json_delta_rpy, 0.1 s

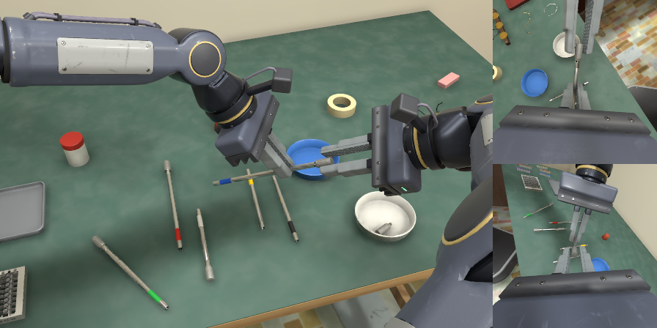R 630 -144 171, 0 85 -53, 88 25 41, 19. L 627 -75 137, 17 -51 -84, -99 -9 -14, 7. Camera 131 -233 655, 65 29 -70, 38 -92 -2

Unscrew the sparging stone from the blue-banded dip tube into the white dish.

{"right": {"position": {"x": 0.3, "y": -0.5, "z": 0.3}, "rotation": {"roll": -1.1, "pitch": 11.0, "yaw": -7.0}}, "left": {"grip": 0.00}}
